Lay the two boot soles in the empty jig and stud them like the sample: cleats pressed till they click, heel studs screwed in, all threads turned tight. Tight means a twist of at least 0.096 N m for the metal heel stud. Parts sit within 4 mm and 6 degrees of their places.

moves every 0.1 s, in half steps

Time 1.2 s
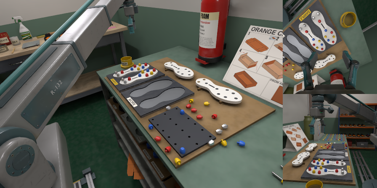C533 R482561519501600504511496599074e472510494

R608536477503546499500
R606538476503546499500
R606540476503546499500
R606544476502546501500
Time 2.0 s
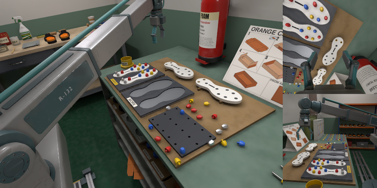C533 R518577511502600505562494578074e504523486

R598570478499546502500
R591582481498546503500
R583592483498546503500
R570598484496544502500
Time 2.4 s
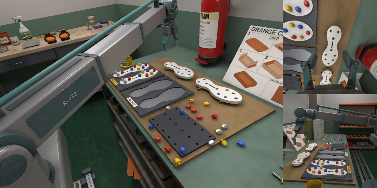C533 R532589508502600504579496561074e519535484

R551598488496538502500
R532584492496528502500
R515564495496516502500
R506538499
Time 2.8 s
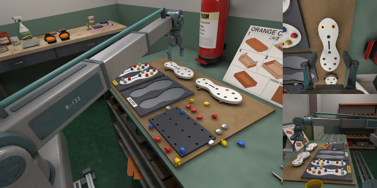C533 R539605506500600501589499545074e526549484

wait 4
R500500500
hold
hold
hold
R500528500499500502500
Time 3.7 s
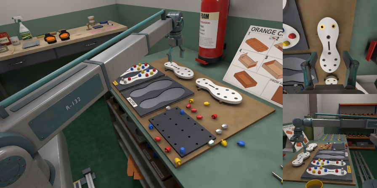C533 R539606506500600500589500545074e526551484

R498554499
R498568499
R500562500
R498544499
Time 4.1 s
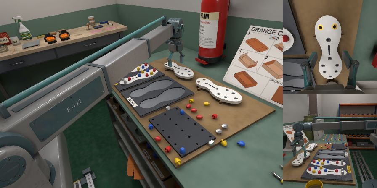C533 R539616506499600500589501545074e526559484

R500528500
R500514500
hold
R500502500
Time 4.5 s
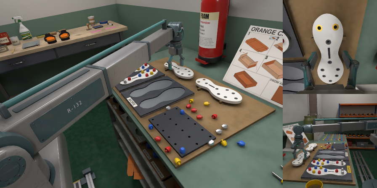C533 R539619506500600500589500545074e526562484

R500502500498498499460
R500500500498498499460
R500500500500500500460
hold
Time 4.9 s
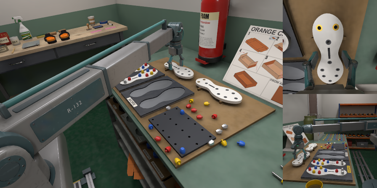C533 R539620506500600499589500545070e526563485

R500500500500500500460
R500500500500500500490
R500500500500500500490
R500500500500500500490
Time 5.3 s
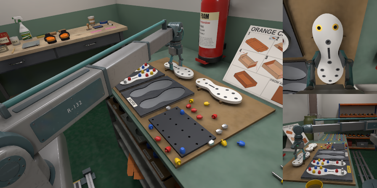C533 R539620506500600500589500545056e526563485

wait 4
R500492500
R498482499500498500500
R489464488501488498500
R476454475504474498500
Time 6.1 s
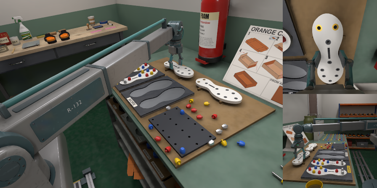C533 R539617505500600500588500547056e526560484

R453450448504454498500
R433454427504434498500
R419466411502422497500
R414476405501416496500
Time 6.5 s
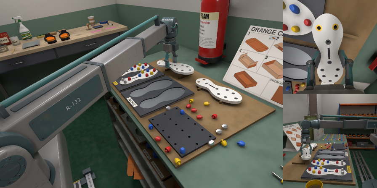C533 R531610497501600502572498569056e515554472

R413484403499416497500
R413490400499416497500
R413496400498414499500
R411502402497414498500
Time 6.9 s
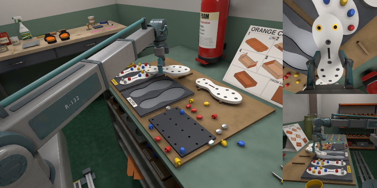C533 R514607478502600504523496597056e500552454

R411508402497414498500
R412514404497416498500
R421522413496422499500
R434528426494432501500
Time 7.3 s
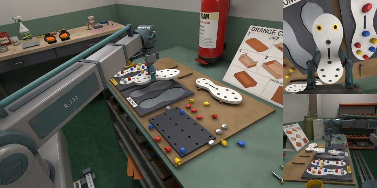C533 R499610461502600503473498596056e486554438

R455530449493454503500
R473528468
R487518487496492502500
hold
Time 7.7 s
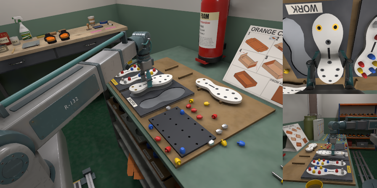C533 R492614454500600500454500589056e481558432

hold
hold
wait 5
R500514500501502498500
R501526503
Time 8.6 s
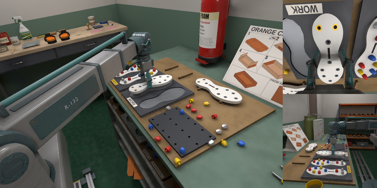C533 R492615454500600499454500589056e481559432

R501530503501502498500
R501522503
R500516500
R500512500
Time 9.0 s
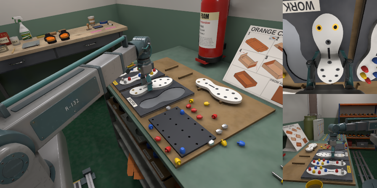C533 R492620455500600500455500589056e481563432

R500508500
R500504500
hold
hold
R500502500500500500511
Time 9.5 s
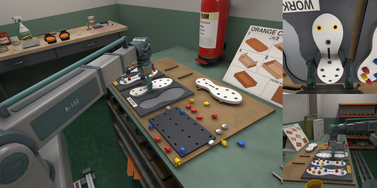C533 R492621455500600500455500589056e481563432

hold
hold
hold
R500494500
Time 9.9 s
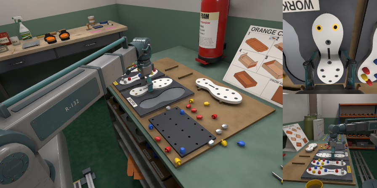C533 R492621455500600500455500589067e481564432

R500482500
R507466497503504499500
R518456495504512498500
R536456492505522496500
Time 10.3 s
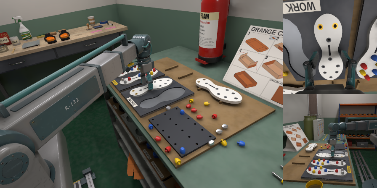C533 R493616454501600501457499590067e481560431

R553460492504534498500
R565468488506540499507
R574474486504544501500
R575480484503544499500
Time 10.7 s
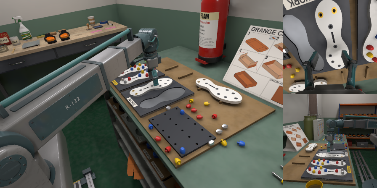C533 R503610452502600504478497597073e489555429

R576482485500544500500
R576486485500544500500
R576488485502546501500
R578490484502546501500
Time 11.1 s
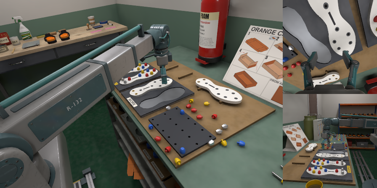C533 R517607450503600503505496600074e501552427

R578492484501546503500
R579494485499544502500
R579494485499544502500
R579494485500544500500
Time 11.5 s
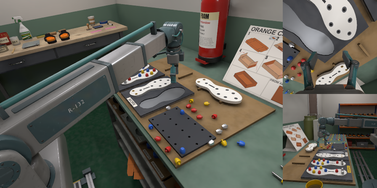C533 R530606447502600503531497595074e513551426

R579494485500544500500
R580496483500544500500
R580498483499544502500
R580498483499544502500
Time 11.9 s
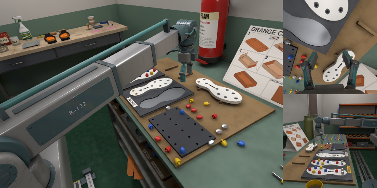C533 R542605445502600502552497585074e526550425

R582498484499544502500
R582498484499546502500
R582500484499546502500
R580502483499544502500
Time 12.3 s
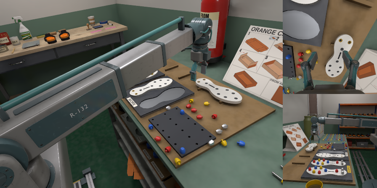C533 R558605441501600501576498565074e539550424

R578502484499542502500
R569502485499534502500
R554504490499522502500
R536504492
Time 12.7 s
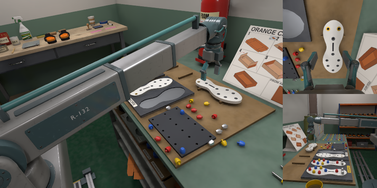C533 R570605439500600500588500548074e551550422

hold
hold
hold
hold
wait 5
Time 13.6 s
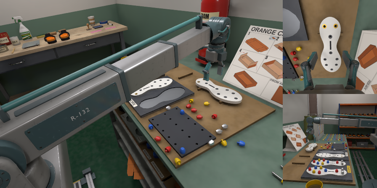C533 R573606438500600500588500547074e553550422

R501530503
R501558503
R501572503
R501562503
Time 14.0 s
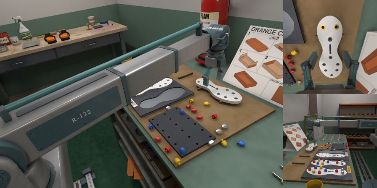C533 R573615439500600500588500547074e554557423

R500544500
R500528500
hold
R500506500
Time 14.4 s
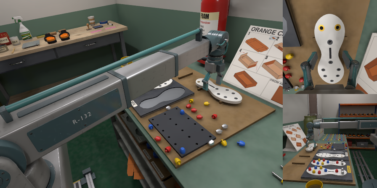C533 R573619439500600500588500547074e554562423

hold
R500502500498500499460
R500500500498500499460
R500500500500500500460
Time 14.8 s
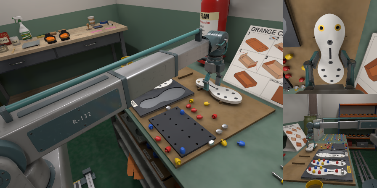C533 R573620439500600500588500547059e553563423

R500500500500500500460
R500500500500500500460
R500500500500500500490
R500500500500500500490
R500500500500500500490
hold
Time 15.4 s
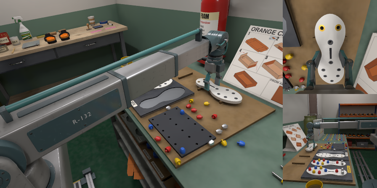C533 R573620439500600500588500547055e553563423

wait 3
R500492500
R496482499500498500500
R482472498501490498500
R461466494502476497500
